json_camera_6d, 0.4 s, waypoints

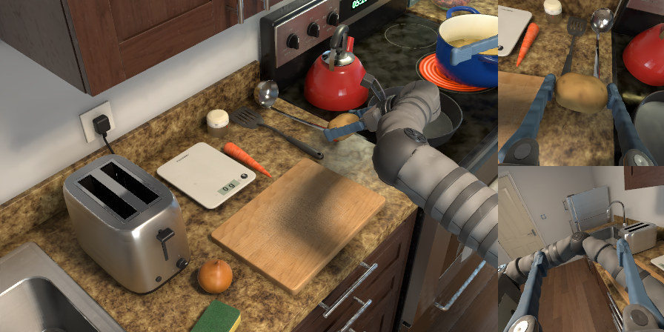R 426 -176 1015, -82 45 -36, -56 -44 70, 124. L 240 -105 1458, -55 14 82, 68 -50 54, 90. Camera 981, -4 -76 -65
{"right": {"position": [0.426, -0.176, 1.015], "rotation": [-0.157, -0.778, -0.609, -0.558, -0.439, 0.704], "gripper": 0.124}, "left": {"position": [0.240, -0.105, 1.458], "rotation": [-0.486, -0.855, -0.180, 0.678, -0.498, 0.540], "gripper": 0.090}}

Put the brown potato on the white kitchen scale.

{"right": {"position": [0.426, -0.176, 1.014], "rotation": [-0.157, -0.778, -0.609, -0.558, -0.439, 0.704], "gripper": 0.124}, "left": {"position": [0.104, -0.083, 1.438], "rotation": [-0.468, -0.861, -0.197, 0.690, -0.496, 0.527], "gripper": 0.080}}
